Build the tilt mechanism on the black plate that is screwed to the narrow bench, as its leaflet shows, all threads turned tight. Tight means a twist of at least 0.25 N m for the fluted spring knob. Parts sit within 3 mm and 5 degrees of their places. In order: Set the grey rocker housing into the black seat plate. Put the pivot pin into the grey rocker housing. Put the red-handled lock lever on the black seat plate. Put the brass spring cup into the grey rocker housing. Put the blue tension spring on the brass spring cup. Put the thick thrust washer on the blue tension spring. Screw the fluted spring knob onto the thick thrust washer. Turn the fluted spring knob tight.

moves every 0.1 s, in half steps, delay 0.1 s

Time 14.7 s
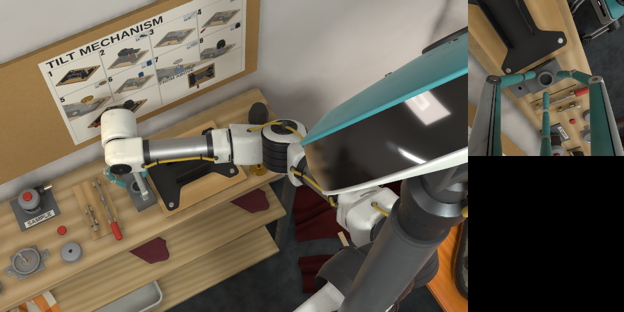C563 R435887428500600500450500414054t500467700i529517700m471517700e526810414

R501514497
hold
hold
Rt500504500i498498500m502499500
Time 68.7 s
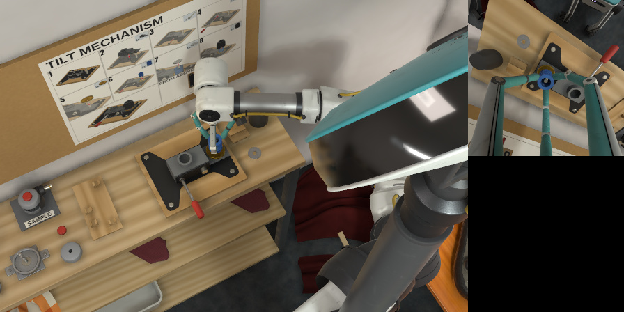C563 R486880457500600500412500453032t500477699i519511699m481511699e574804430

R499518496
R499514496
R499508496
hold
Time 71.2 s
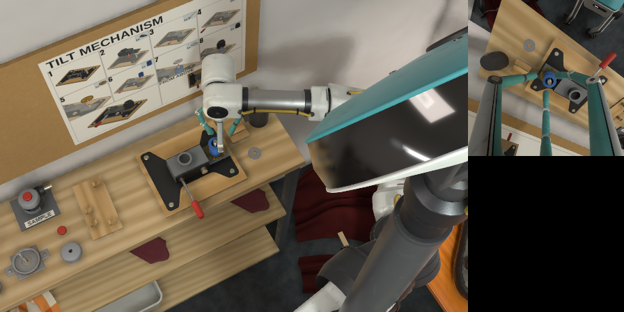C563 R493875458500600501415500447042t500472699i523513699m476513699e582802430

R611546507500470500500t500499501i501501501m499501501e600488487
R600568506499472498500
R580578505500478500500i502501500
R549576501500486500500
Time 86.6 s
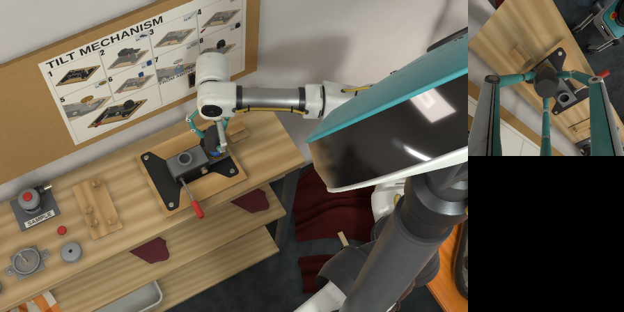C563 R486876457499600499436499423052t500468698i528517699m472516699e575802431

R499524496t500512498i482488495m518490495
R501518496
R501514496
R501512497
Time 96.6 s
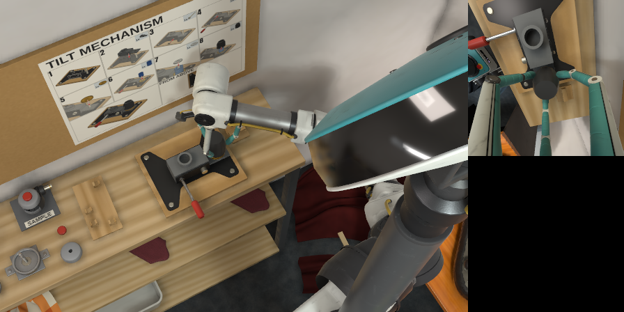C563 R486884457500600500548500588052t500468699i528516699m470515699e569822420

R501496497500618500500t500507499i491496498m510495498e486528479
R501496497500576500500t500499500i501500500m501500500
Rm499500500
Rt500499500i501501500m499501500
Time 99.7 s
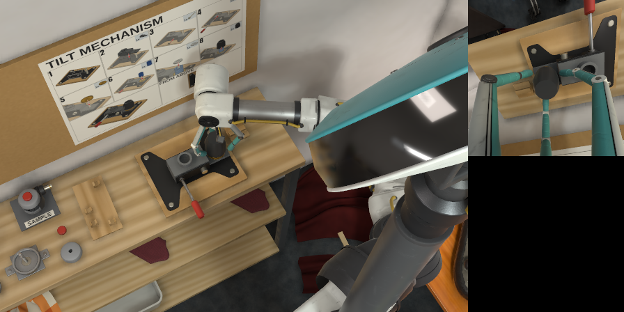C563 R486884457500600501402500520068t500460699i535520699m465520700e573810427

R499498498500360500500
R499498498500360500500
R501496497500360500500
R499496498500360500500e502472512
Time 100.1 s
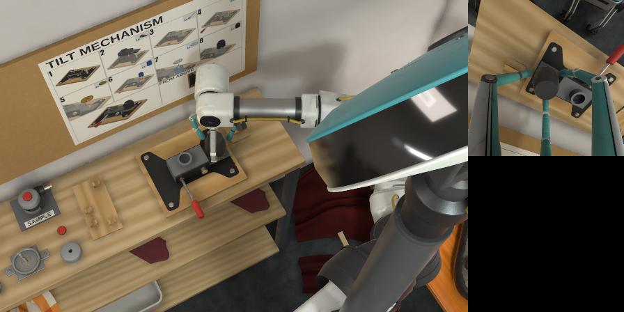C563 R486885457500600500416500445068t500460699i535520699m465520700e574806429

R499498496500360500500
R499496496500360500500
R501498497500360500500
R501496497500360500500
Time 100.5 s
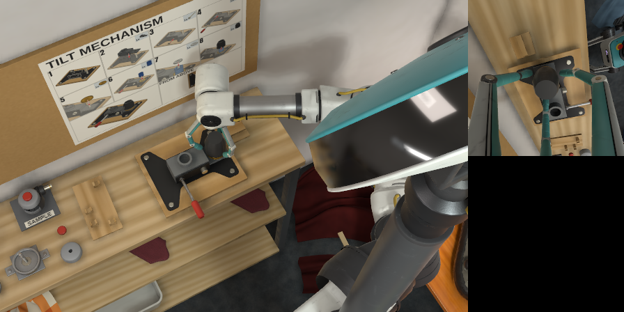C563 R486884457500600500479500402068t500460699i535520699m465520700e574802431

R501498497500366500500
R499496498500404500500
R499496496500446500500
hold
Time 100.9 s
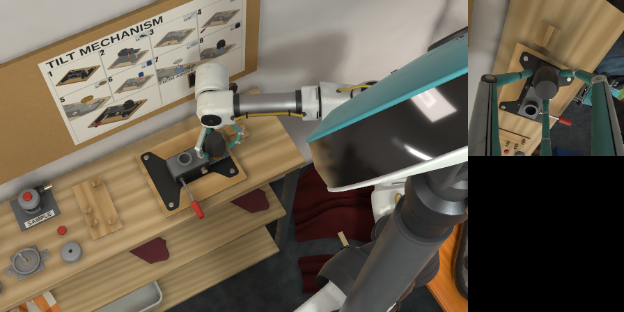C563 R486884457500600500547500412068t500460699i535520699m465520700e574799432

Rt500502500i498499500m503499500
Rt500508500i493496500m508496500
R499498498t500512500i490494500m511494500
Rt500506500i495497500m504498500
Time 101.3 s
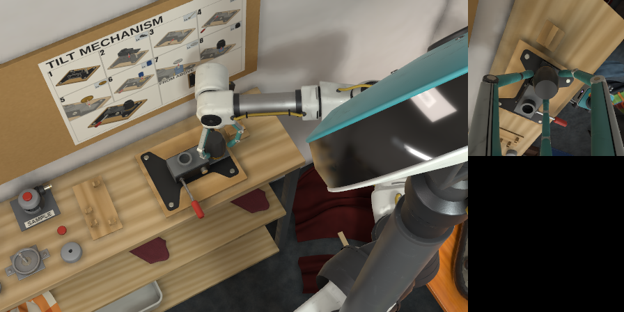C563 R486884457500600500549500413055t500466699i529517700m471517700e574799432

Rt500504499i494496498m506497498
Rt500509497i487492496m514492496
R501498497500506500500t500514496i480488494m520488494
R501498497500542500500i481489495
R501496497500584500500e499508498
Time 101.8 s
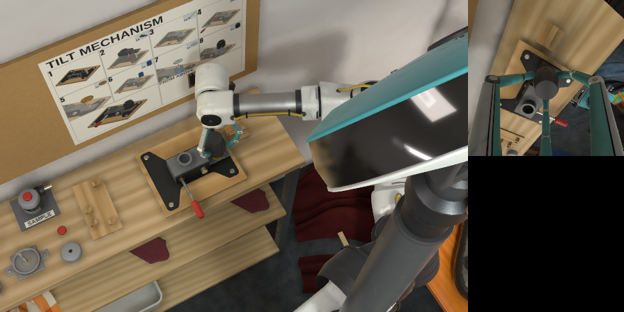C563 R486884457500600499544500410052t500468699i528516699m472516699e574799432

R501496497502620499500
R501496497502634499500
R501496496500640500500
R499496498500640500500
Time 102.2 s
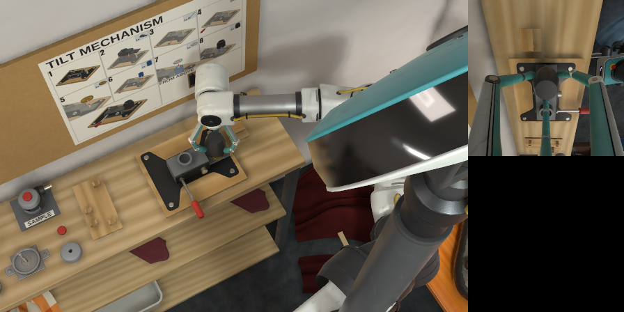C563 R486884457500600500487500401052t500468699i528516699m472516699e574801431

R499496496500640500500e499518492
R499496496500640500500
R499496496502640499500
R499496496500640500500
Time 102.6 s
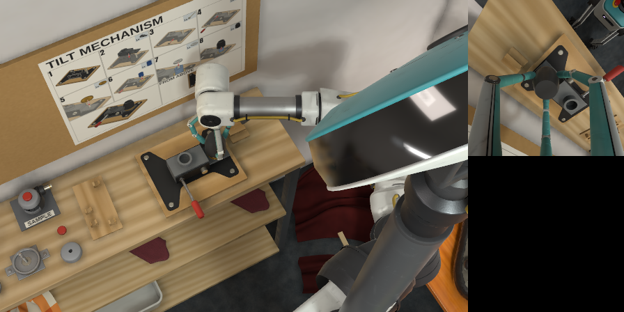C563 R486885457500600500421500439052t500468699i528516699m473516699e574804430

R499496496500640500500
R499496498500640500500
R499496496500642500500e494524489
R499496496500642500500
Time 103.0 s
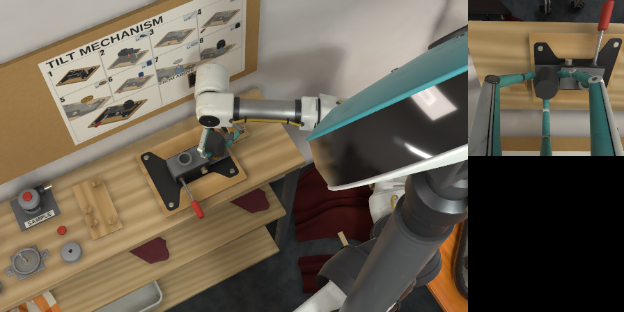C563 R486885457500600500402500521052t500468699i528516699m473516699e573810427

R499496496500642500500
R499496496500640500500
R499496496500640500500
R499496496500640500500e491526486
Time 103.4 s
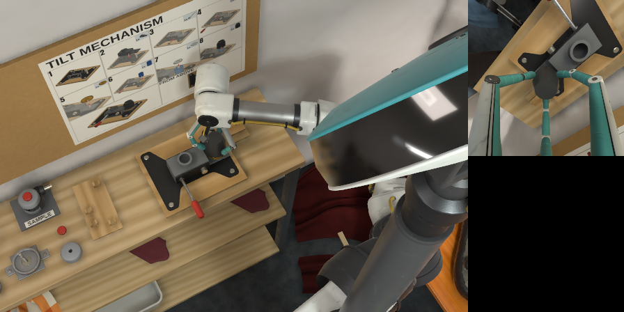C563 R486885457500600500446500584052t500468699i528516699m472516699e572815425

R499496496500640500500
R499496496500640500500
R499496498500640500500
R499496498500640500500
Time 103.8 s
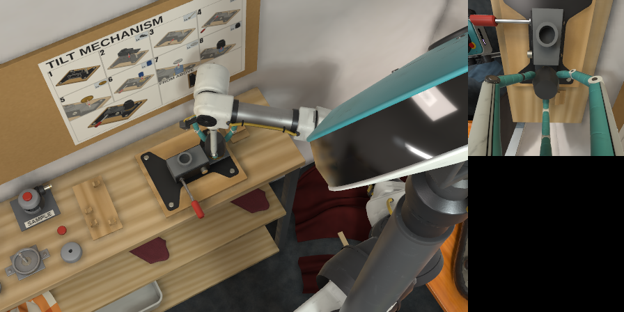C563 R486885457500600500521500598052t500468699i528516699m472516699e571819422

R499496498499640498500
R499496498500634500500t500510498i486493496m514491496e482530479
R499496498500598500500t500503499i495498499m505497499
R499496498502556499500t500499500i501500500m499500500
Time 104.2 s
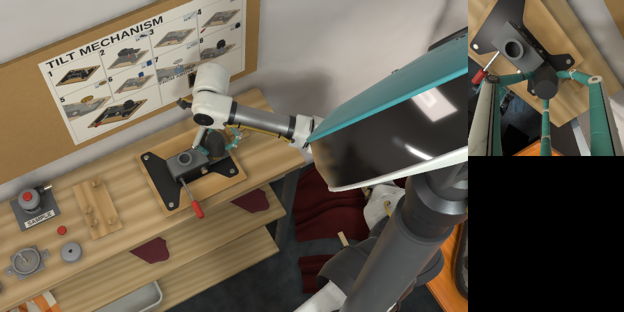C563 R486885457500600499577500564052t500468699i528516699m472516699e568824419

Rt500498500i501500500
Rt500498500i502501500m499500500
Rt500498500m498501500
Rt500495500i505503500m495503500
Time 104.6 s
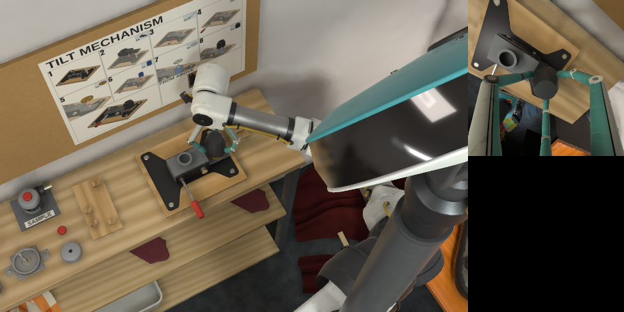C563 R486885457500600500586500551057t500465699i530517699m470517699e568825418

Rm495503500
Rt500497501
R501498496500476500500t500499501i501501500
R501498496500434500500
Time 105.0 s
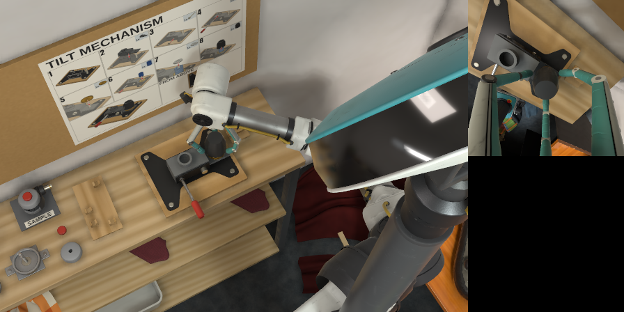C563 R486885457500600500585500553067t500460699i534519699m465520699e568825418

R499498498500396500500t500499500
R499498498500372500500
R499498498500364500500
R501496497500360500500e516460526
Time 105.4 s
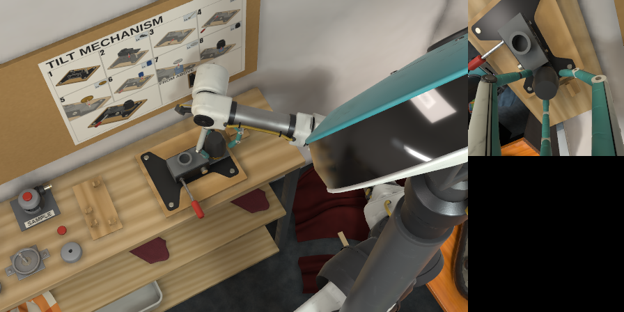C563 R486885457501600500538500593067t500459699i534520699m465520699e570821421

R501498497500360500500
R501496497500360500500
R499498496498360501500
R501498496498360501500
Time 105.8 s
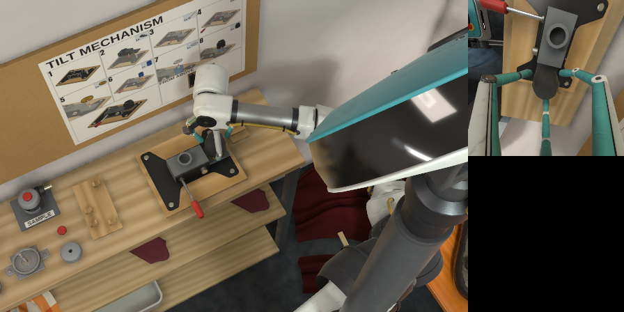C563 R486885457500600501461500592068t500459699i534520699m465520699e572815424

R499496496500360500500
R501498497500360500500
R499496498500360500500e506466517
R501498497500360500500
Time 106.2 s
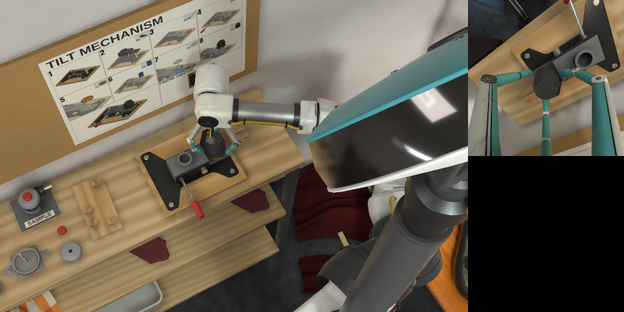C563 R486885457500600500408500538068t500459699i534520699m465520699e573811427

R499496498500360500500
R501498497500360500500
R499496498500360500500
R501498497500360500500
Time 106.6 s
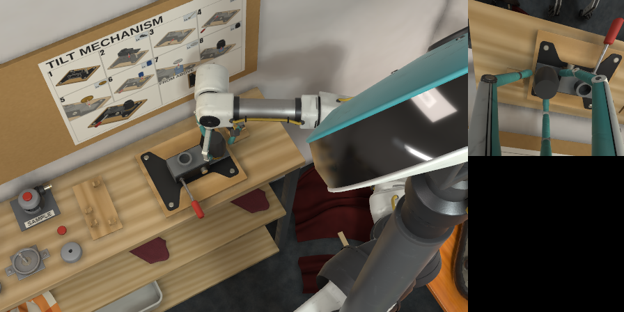C563 R486885457500600500404500472068t500459699i534520699m465520699e574807429

R499496498500360500500
R501498496500360500500e502472512
R499496498500360500500
R499496498500360500500
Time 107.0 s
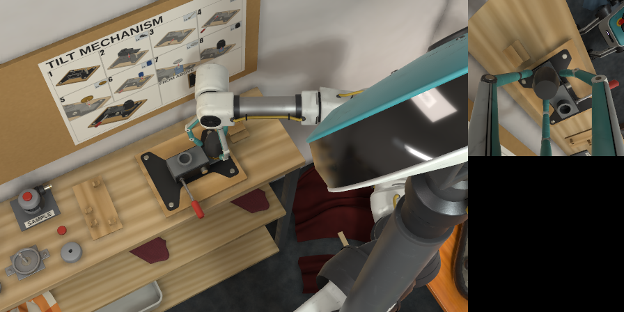C563 R486885457500600500461500408068t500459699i534520699m465520699e574802431

R501496497500360500500
R501498497500360500500
R499496498501384502500
R499498496500424500500
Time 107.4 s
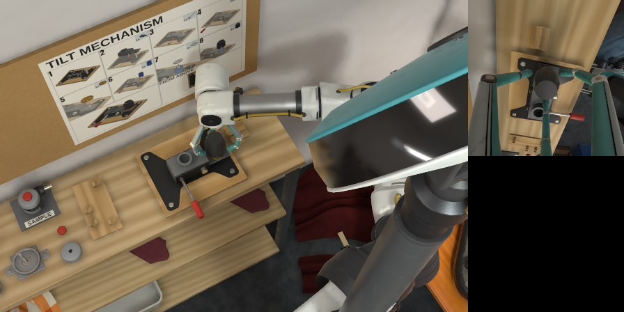C563 R486885457500600500527500404068t500459699i534520699m465520699e574800432

hold
hold
Rt500505500i496498500m505497500
Rt500511500i491495500m510494500
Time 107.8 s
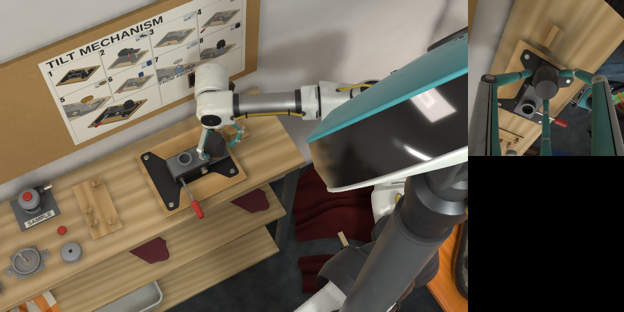C563 R486885457500600499549499413066t500460699i534519699m466520699e573799432

Rt500512500i490494500m510494500
Rt500502500i497499500m503498500
Rt500506498i491495498m509495497
Rt500512496i484490495m516491495
Rt500515496i481489494m519489494
Rt500514497
R501496497500522500500t500513497
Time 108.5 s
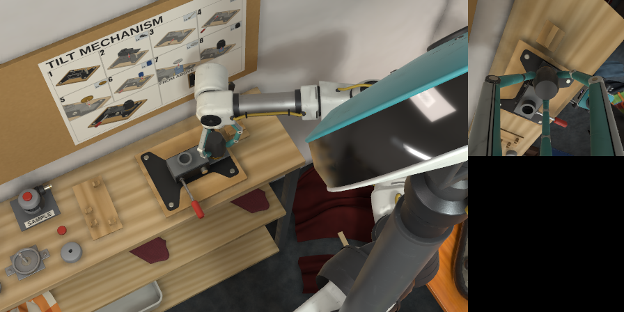C563 R486885457500600499549499413051t500468699i528516699m472516699e573799432

R501496497500564500500
R501496497500604500500
R501496497502628499500e502514495
R501496497502638499500
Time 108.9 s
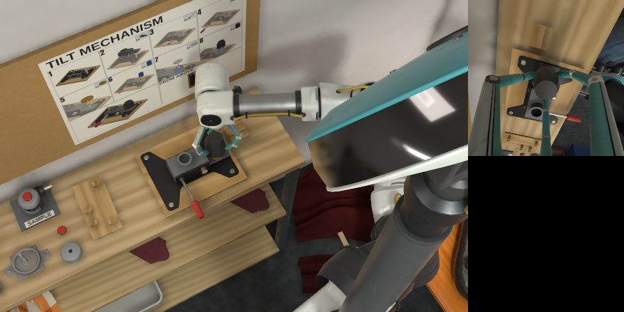C563 R486885457500600499516499401051t500468699i528516699m473516699e574800432

R499496496502640499500
R499496496500640500500
R501496496500640500500
R501496497500640500500
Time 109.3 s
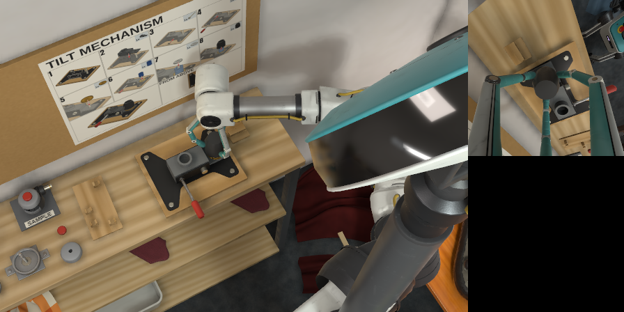C563 R486885457500600500442500418051t500468699i528516699m473516699e574803430

R501496496500642500500e499520492
R499496496500642500500
R499496496500640500500
R499496496500640500500
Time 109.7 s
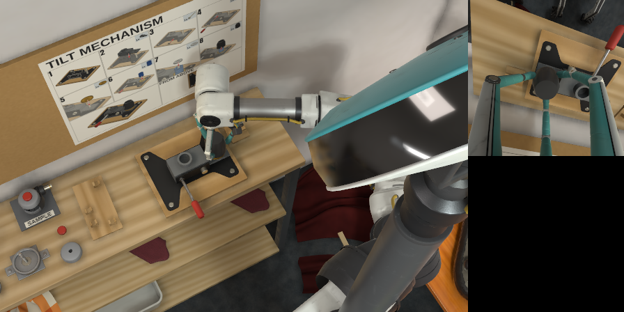C563 R486885457500600500400500493051t500468699i528516699m473516699e574808429

R499496496500640500500
R499496496500640500500
R499496496500640500500
R499494496499640498500e491524486
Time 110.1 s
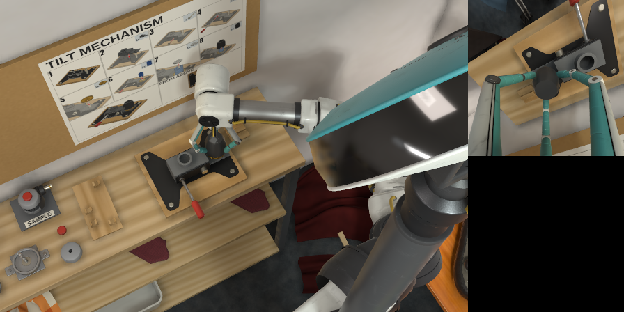C563 R486885457500600500424500565051t500468699i528516699m473516699e573813426

R499494496499640498500
R499494498500642500500
R499496496502642499500
R499494496502640499500
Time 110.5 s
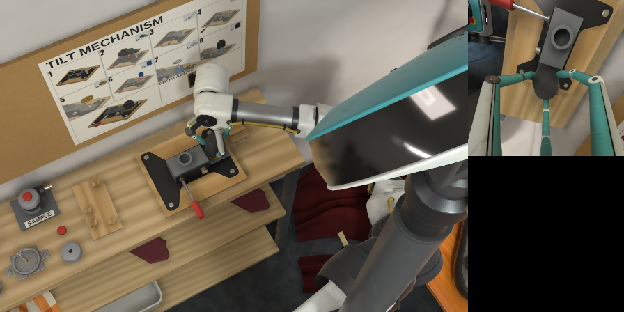C563 R486885457500600500492500600051t500468699i528516699m473516699e571817423

R499494498500640500500e487530481
R499494498500640500500i481491495
R499494498500640500500
R499496498502618499500t500507499i490495498m509494498
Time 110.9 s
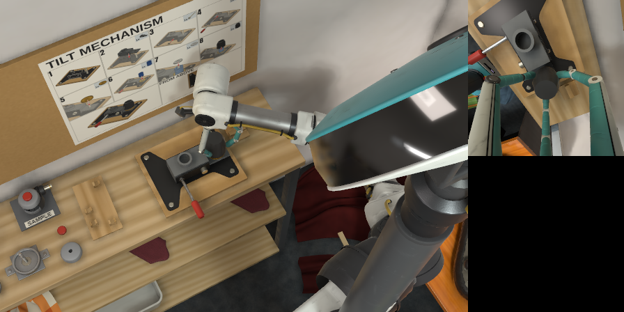C563 R486885457500600499556500583051t500468699i528516699m472516699e570821421

R499496498502576499500t500500499i500499500m501500500
Rt500499500i501500500m500501500
R499496498500512500500t500498500i502500500m499501500
Rt500498501i502501500m499500500
